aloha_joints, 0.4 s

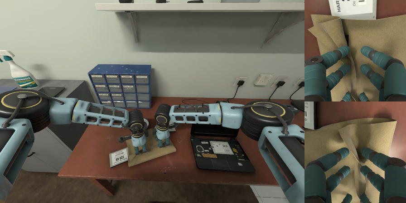R joints 91 21 -109 93 89 -72 -125, 455 -44 35, 0 0 -100, -96 -29 0, 18, tips 19 -17 131, 19 17 131, -19 17 131, -19 -17 131. L joints 100 26 -119 106 -88 64 95, 418 72 34, 0 0 -100, 96 30 0, 17, tips 19 17 131, 19 -17 131, -19 -17 131, -19 17 131. Torso joints 618. Base. Camera 140 1 582, 77 1 -63, 2 -100 0
[1.738, 0.450, -2.075, 1.845, -1.539, 1.115, 1.650, 0.16, 0.019, 0.017, 0.131, 0.019, -0.017, 0.131, -0.019, -0.017, 0.131, -0.019, 0.017, 0.131, 1.580, 0.365, -1.894, 1.624, 1.556, -1.252, -2.180, 0.16, 0.019, -0.017, 0.131, 0.019, 0.017, 0.131, -0.019, 0.017, 0.131, -0.019, -0.017, 0.131, 0.618, 0.000, 0.000, 0.000]

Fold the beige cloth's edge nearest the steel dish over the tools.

[1.734, 0.451, -2.075, 1.826, -1.535, 1.115, 1.630, 0.16, 0.019, 0.017, 0.131, 0.019, -0.017, 0.131, -0.019, -0.017, 0.131, -0.019, 0.017, 0.131, 1.576, 0.355, -1.892, 1.600, 1.560, -1.252, -2.193, 0.17, 0.019, -0.017, 0.131, 0.019, 0.017, 0.131, -0.019, 0.018, 0.131, -0.019, -0.018, 0.131, 0.618, 0.000, 0.000, 0.000]
